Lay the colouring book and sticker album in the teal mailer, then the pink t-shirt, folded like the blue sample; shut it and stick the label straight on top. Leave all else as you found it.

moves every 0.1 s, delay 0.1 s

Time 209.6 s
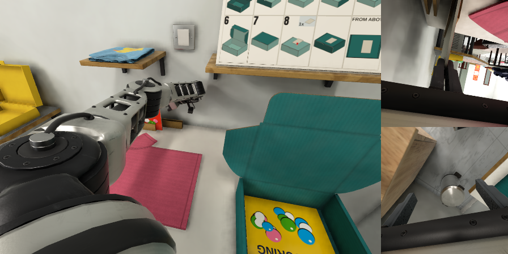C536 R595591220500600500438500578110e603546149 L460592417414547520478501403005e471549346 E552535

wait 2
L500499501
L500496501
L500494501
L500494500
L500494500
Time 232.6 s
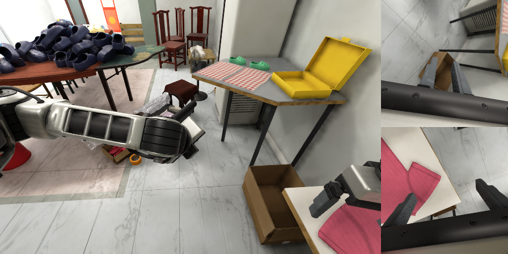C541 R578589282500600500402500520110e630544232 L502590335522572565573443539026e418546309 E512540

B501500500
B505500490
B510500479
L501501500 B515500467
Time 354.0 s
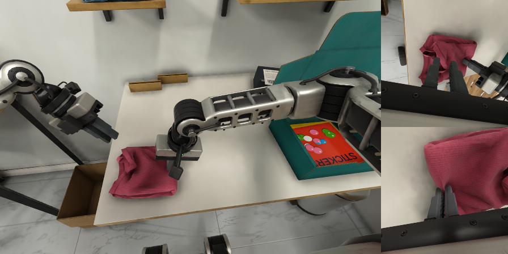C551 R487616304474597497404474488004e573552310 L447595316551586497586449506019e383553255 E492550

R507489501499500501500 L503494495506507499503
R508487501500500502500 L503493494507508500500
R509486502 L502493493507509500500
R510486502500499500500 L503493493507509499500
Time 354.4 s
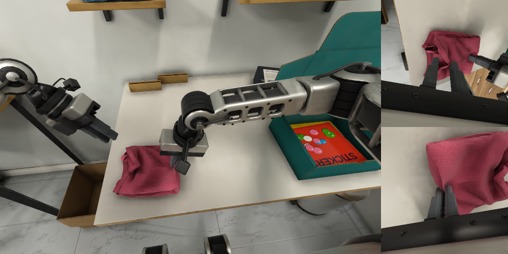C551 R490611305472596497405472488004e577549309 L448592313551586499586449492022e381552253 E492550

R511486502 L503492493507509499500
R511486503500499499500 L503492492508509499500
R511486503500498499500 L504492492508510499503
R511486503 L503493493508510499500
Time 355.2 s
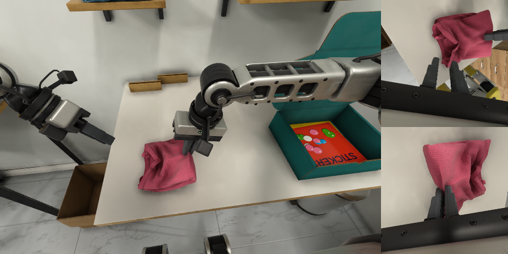C551 R501598307474596496405473484004e588541307 L451585306554584505576454454023e378550247 E492550

R512487504500499499500 L504494492507510499500
R512488504500499499500 L503494492507510499500
R512488504500498499500 L503494492507510499500
R513488504500498498500 L504493492507510499500
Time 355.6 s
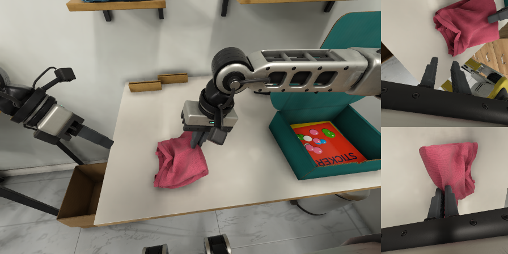C551 R505593309475597496405475483004e591538306 L453583303556583505568458440026e377549245 E492550

R513488505500498498500 L504493491507510499503
R513489505500498498500 L504494491507510499500
R514489505501498498500 L504495492507509499500
R514489505501497497500 L504495492507509499500
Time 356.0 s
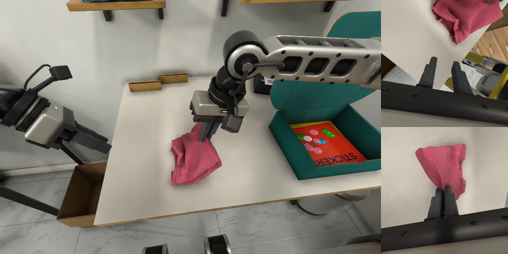C551 R511588311478597495405477480004e595535304 L455580299558581506557465426029e376548243 E492550

R514489505501497497500 L505494491507510499500
R514490505501498497500 L504494491507510499500
R514490505501497497500 L504494491507510499500
R515490505500497497500 L504495492507510499500
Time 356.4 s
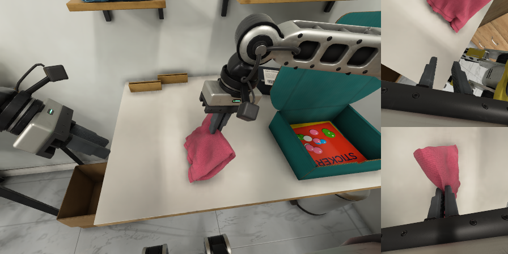C551 R517583313482598496405481476004e598533302 L457577295560580506545473415029e375547240 E492550

R515490506500498498500 L505495492507510499500
R515490506501498498500e507490494 L505495491507510499500
R515491506501497497500e506490495 L505495491507510500500
R514491505501497497500e505496496 L504495491507510500500
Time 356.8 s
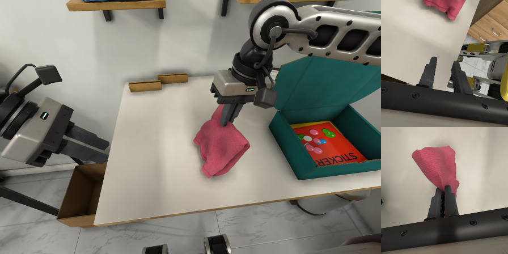C551 R524578316485599496405485472004e602529299 L459575292562579505531482406029e375546238 E492550

R514492505501498497500e505498496 L504495492507509499500
R513493505501498497500e505496496 L504496492506508499500
R512494505500498498500 L503497493505508499500
R510494504500498498500 L503497494504507499500
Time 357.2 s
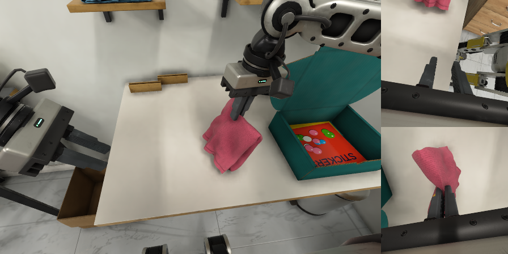C551 R530575318489599497406489469004e604528297 L460574288563578505517492402029e374545237 E492550

R509495503 L503498495504505499500
R507496503501499499500 L502498496503504500500
R505497503501499499500 L502498497502504500500
R503499502500499499500
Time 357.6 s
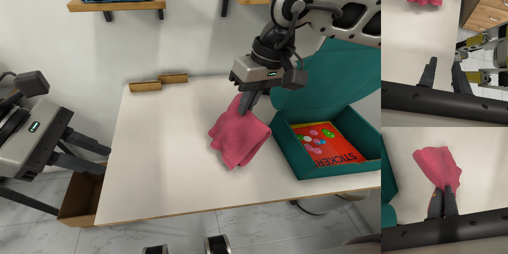C551 R534573320491600497406491467004e606527296 L462572286564577504508498400029e374545236 E492550

hold
hold
hold
hold
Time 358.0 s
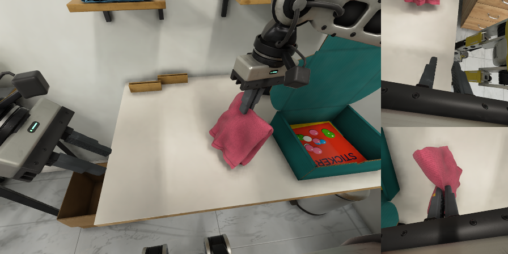C551 R535573320492600497406492466004e606527296 L462572285564577503506499400029e374545236 E492550

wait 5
R500499500
R500496500 L500497499e499494499
R500490500e501489499 L500490499e499488499
R500483500e500482499 L500483500e500484500
R500477500e500479500 L500477500e500481501
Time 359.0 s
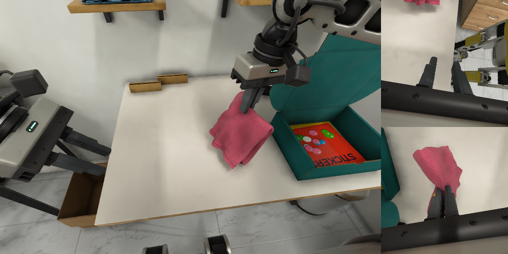C551 R535572320492600497406491466004e606526295 L462571285564577503506499400029e374544236 E492550

R500477500e500480500 L500477500e500480500
R500477500e500479500 L500477500e500479500
R500478500e500478500 L500478500e500478500
R500479500e500478500 L500479500e500478500
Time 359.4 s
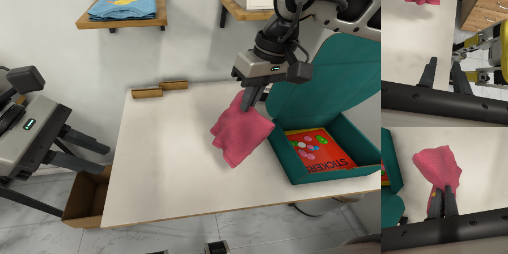C551 R535571320492600497406492466004e606526296 L462570285564577503506499400029e374544236 E492550

R500479500e501479499 L500480500e500479499
R500479500e501479499 L500479500e500478499
R500482500e501479499 L500482500e500478499
R500488500e501484499 L500489500e500483498
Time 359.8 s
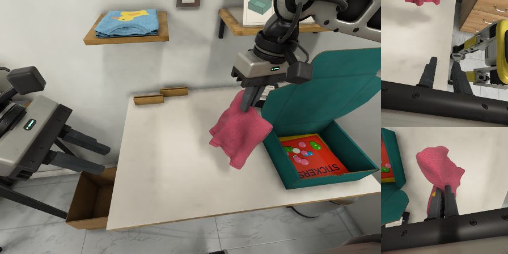C551 R535571320492600497406491466004e606526296 L462571285564577503506499400029e374544236 E492550

L500496500
hold
hold
hold
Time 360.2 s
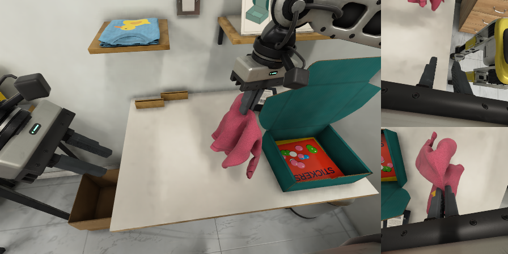C551 R535573320492600497406492466004e606527296 L462573285564577503506499400029e374544236 E492550

hold
hold
hold
hold
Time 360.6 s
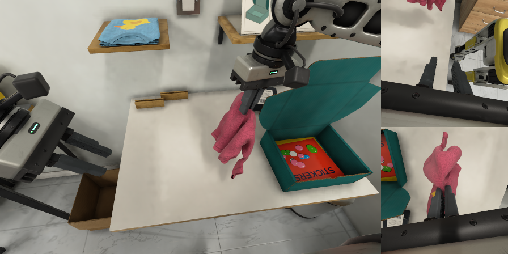C551 R535573320492600497406492466004e606527296 L462572285564577503506499400029e374544236 E492550

B497500500
B487500500
B471500500
L500499498501500500500 B458500500
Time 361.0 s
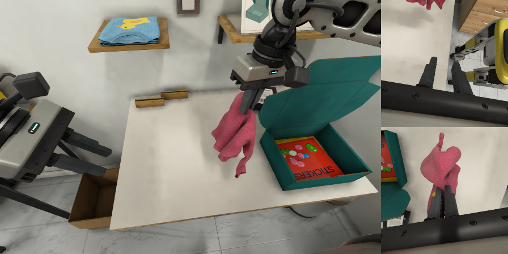C551 R535573320492600496406491466004e606527295 L462573285564577503506499400029e374544235 E492550

B451500499
B454500499
L500500500 B463500500
B479500500
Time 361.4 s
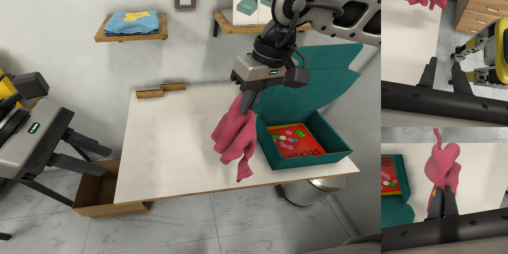C551 R535573320492600497406492466004e606527296 L462572285564577504506500400029e374544236 E492550

B494500498
B502500493
B502500485
B501500476
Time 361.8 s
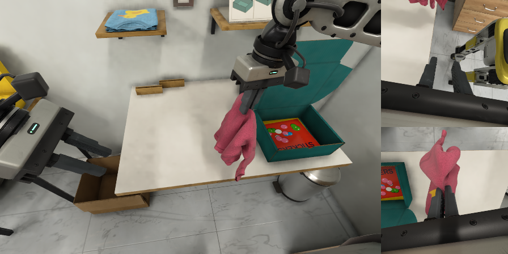C551 R535573320492600497406492466004e606527295 L462572285564577504506500400029e374544235 E492550

R501499498 L501499499 B500500467
B499500460
B499500453
R501500499 B500500446
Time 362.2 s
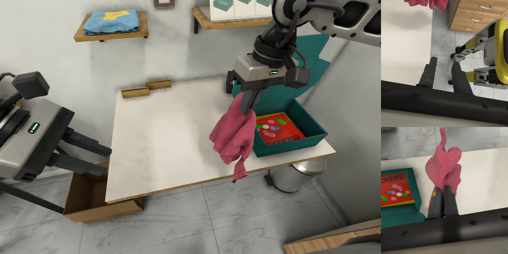C551 R535573320492600497406492466004e607527293 L462572285564577504506499400029e374544238 E492550

B500500440
B500500434
L501500500 B500500430
R500499500500501500500 B500500426
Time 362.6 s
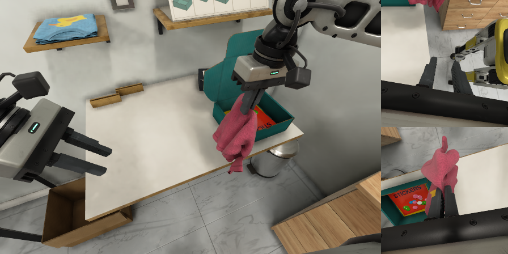C551 R535573320492600497406492466004e606527295 L462572285564577504506499400029e374544236 E492550

B500500423
R501500500 B500500421
B500500420
B500500420
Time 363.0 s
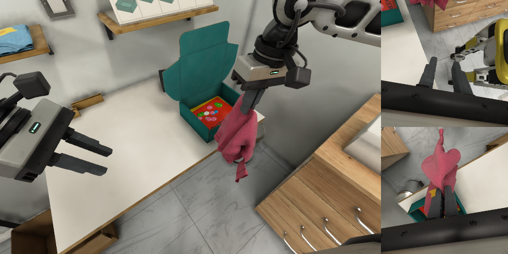C551 R535573320492600497406491466004e609527292 L462572285564577504506499400029e375545240 E492550

B500500421
B500500423
B500500425
B500500428
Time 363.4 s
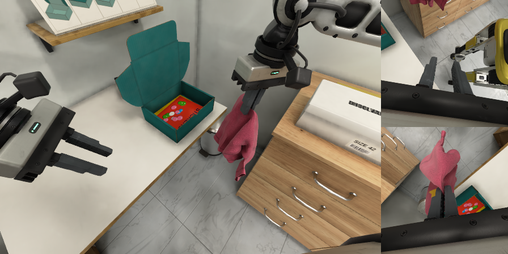C551 R535573320492600497406491466004e606527295 L462572285564577504506499400029e374545236 E492550

B500500433
B500500438
R499499500 B500500444
B500500450
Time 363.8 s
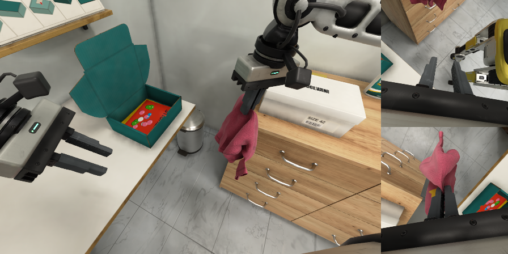C551 R535573320492600497406491466004e606527295 L462572285564577504506499400029e374545236 E492550

R499500500 L499500500 B500500458
B500500465
B500500473
B500500481
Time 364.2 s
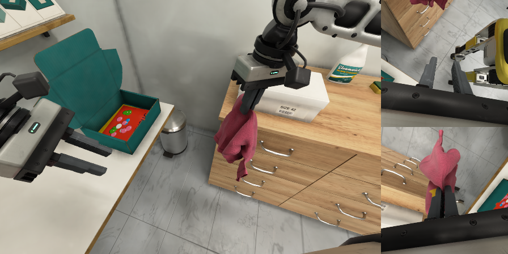C551 R535573320492600497406491466004e606527295 L462572285564577504506500400029e374544236 E492550

B500500490
R499500500 L499500499 B503500497
B515500500
B530500500
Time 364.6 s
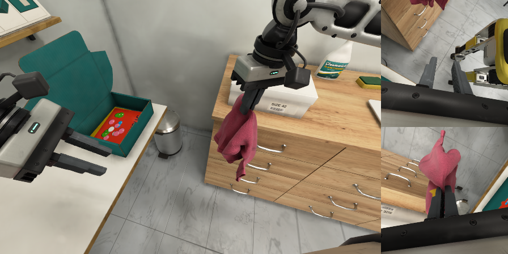C551 R535573320492600497406491466004e606527296 L462572285564577504506500400029e374544236 E492550

B543500500
R500501503 L500501503 B550500500
B548500499
B539500499
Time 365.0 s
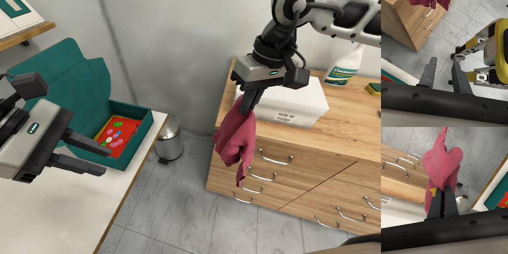C551 R535573320492600497406491466004e606527298 L462572285564577504506500400029e374544238 E492550

B524500500
B509500500
hold
B499500500
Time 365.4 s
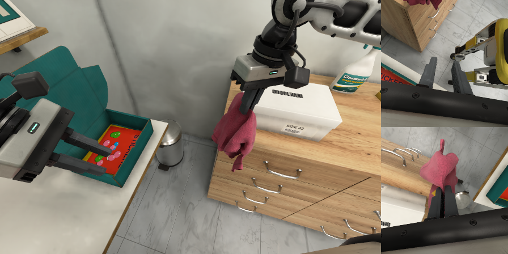C551 R535573320492600496406491466004e606527295 L462572285564577503506499400029e374544235 E492550

B501500500
B503500500
B505500500
B506500500
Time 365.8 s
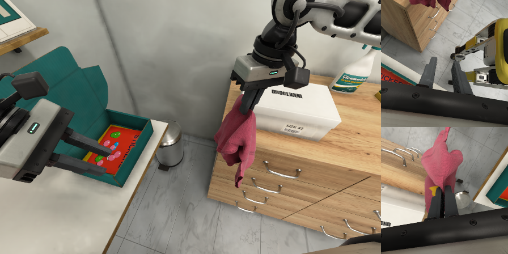C551 R535573320492600497406492466004e606527296 L462572285564577504506500400029e374544236 E492550

B507500500
B507500500
B507500500
B508500500
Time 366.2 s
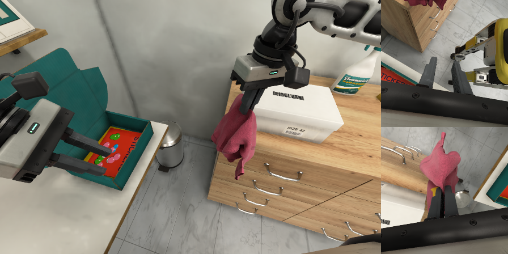C551 R535573320492600497406492466004e606527295 L462572285564577504506500400029e374544236 E492550

B509500500
B509500500
B509500500
B510500500
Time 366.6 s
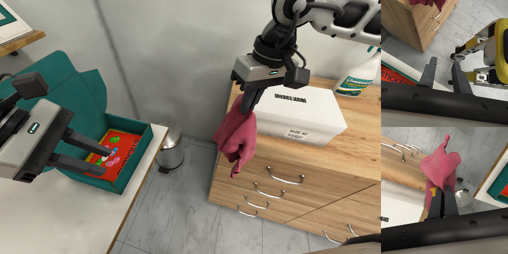C551 R535573320492600497406492466004e606527295 L462572285564577504506500400029e374544236 E492550

B510500500
B510500500
B510500500
B511500499
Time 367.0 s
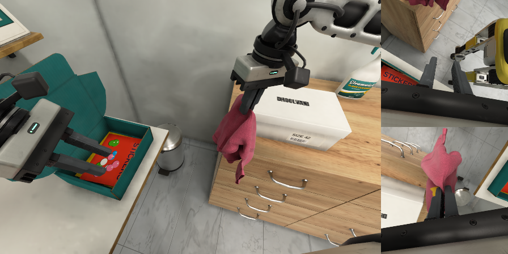C551 R535573320492600497406492466004e606527296 L462572285564577504506500400029e374544236 E492550

B511500499
B510500500
B510500500
B510500500
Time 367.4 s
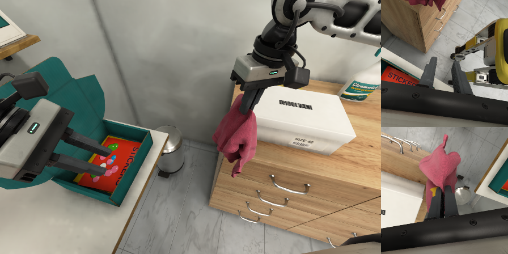C551 R535573320492600497406491466004e606527295 L462572285564577504506499400029e374544236 E492550

B510500500
B509500500
B509500500
B508500500
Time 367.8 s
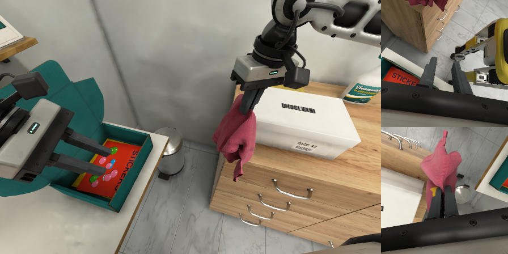C551 R535573320492600497406492466004e606527296 L462572285564577504506500400029e374544236 E492550

B507500500
B507500500
B506500500
B505500500
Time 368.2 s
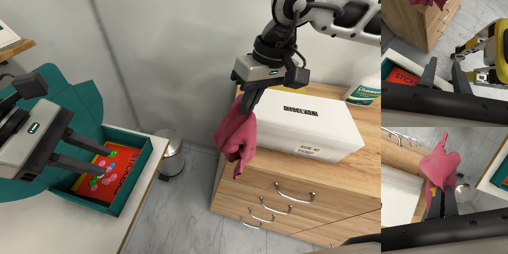C551 R535573320492600497406492466004e606527296 L462572285564577504506500400029e374544236 E492550

B504500500
B504500500
B503500500
B502500500
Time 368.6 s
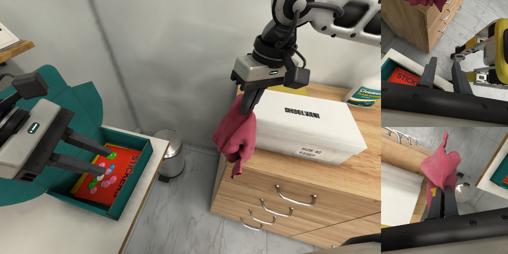C551 R535573320492600497406492466004e606527296 L462572285564577504506500400029e374544236 E492550

hold
hold
hold
hold
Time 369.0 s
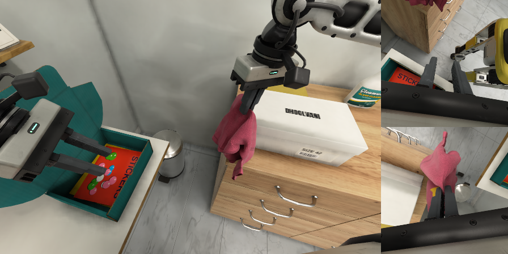C551 R535573320492600497406492466004e606527296 L462572285564577504506500400029e374544236 E492550

hold
hold
hold
hold
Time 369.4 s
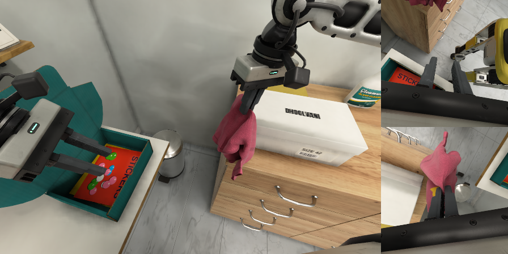C551 R535573320492600497406492466004e606527296 L462572285564577504506500400029e374544236 E492550

hold
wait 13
B496500500
B485500500
B471500500
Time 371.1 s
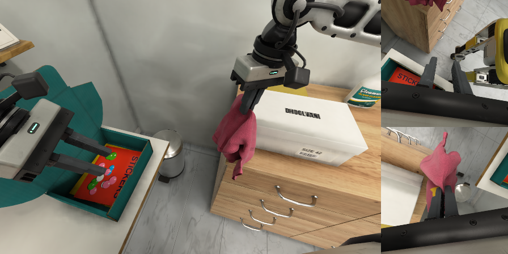C551 R535573320492600497406491466004e606527295 L462572285564577504506499400029e374544235 E492550

B458500500
B449500500
B443500500
B442500500
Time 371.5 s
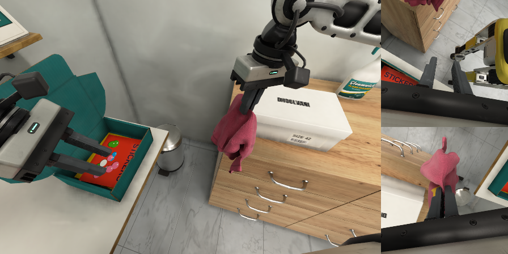C551 R535573320492600497406491466004e606527295 L462572285564577503506499400029e374544236 E492550

B445500500
B451500500
B461500500
B473500500
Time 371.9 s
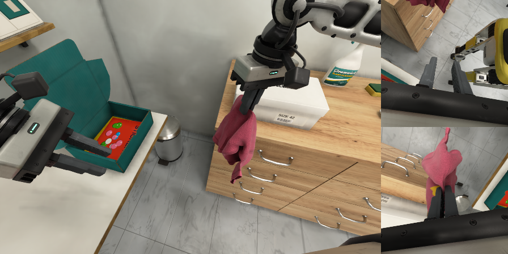C551 R535573320492600497406492466004e606527296 L462572285564577504506500400029e374544236 E492550

B487500500
B498500505
B502500518
B501500533
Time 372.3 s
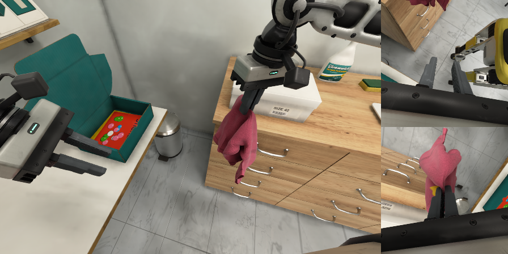C551 R535573320492600497406492466004e606527296 L462572285564577504506500400029e374544236 E492550

R499499499 B500500547
R499499499 B499500558
R499500501 L499500500 B499500565
B499500568
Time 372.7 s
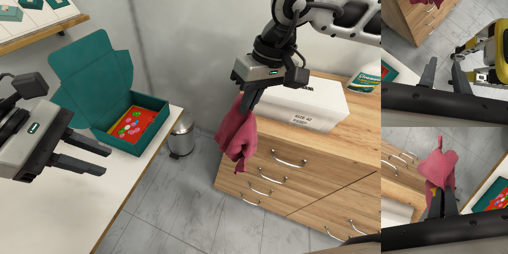C551 R535573320492600497406491466004e606527296 L462572285564577504506500400029e374544236 E492550

B500500568
B500500563
R500500500 B500500554
B500500542
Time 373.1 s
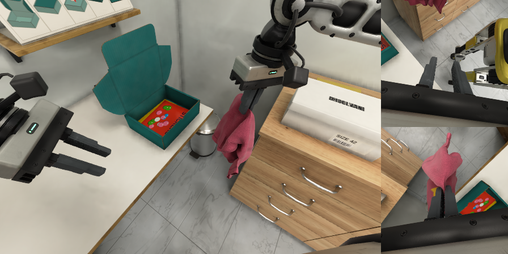C551 R535573320492600497406492467004e604527298 L462572285564577504506500400029e374544233 E492550

B500500529
R501500500 B500500514
R502500500 L501500500 B501500507
B504500513
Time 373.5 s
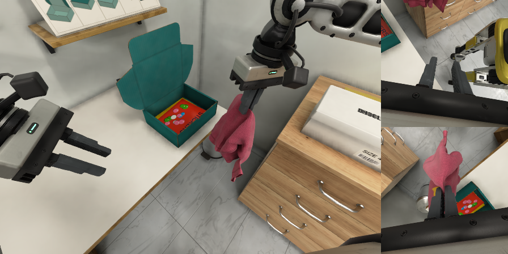C551 R535573320492600497406492467004e606527296 L462572285564577504506500400029e374544235 E492550

R500500500 B507500526
R498500500 B510500538
R498500500500499500500 B512501548
B514501557
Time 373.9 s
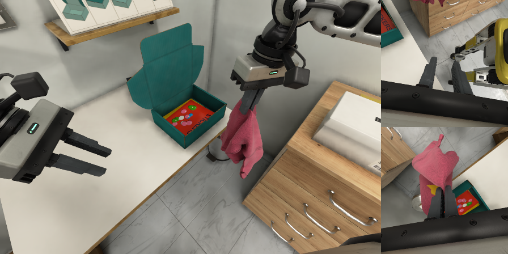C551 R535573320492600497406491467004e606527296 L462572285564577504506500400029e374544236 E492550

L499500500 B516501565
B518501571
B519501574
R499500500 B519501575
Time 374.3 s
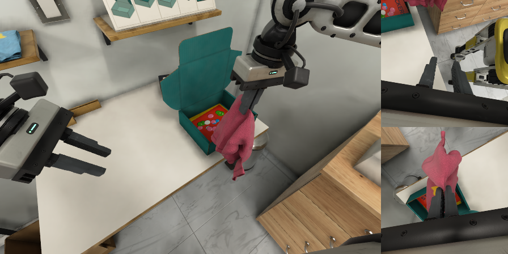C551 R535573320492600497406491466004e606527296 L462572285564577504506500400029e374544235 E492550

B519502575
B518502573
B517501568
B516501562
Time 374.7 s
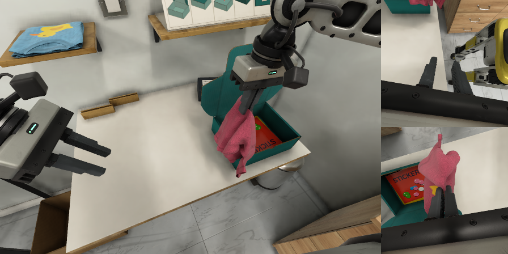C551 R535573320492600497406491466004e606527296 L462572285564577504506500400029e374544235 E492550

B514501555
B511500546
B508500535
R502499499 B506500524
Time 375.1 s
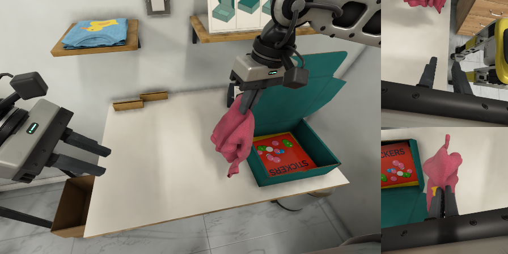C551 R535573320492600497406491466004e606527296 L462572285564577504506500400029e374544235 E492550

L501500500 B503500512
R501500500
hold
hold
